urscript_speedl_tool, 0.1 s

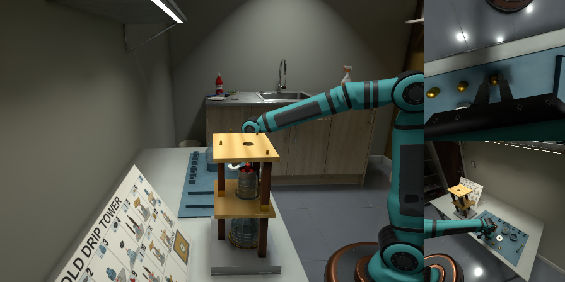R 171 538 1052, 1 100 -1, 0 -1 -100, 19. Camera 562, -1 33 94, 100 2 0

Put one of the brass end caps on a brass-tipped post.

speedl(in_tool([-0.004, 0.003, -0.034, 0.00, 0.00, 0.00]), a=5)
rq_move(253)
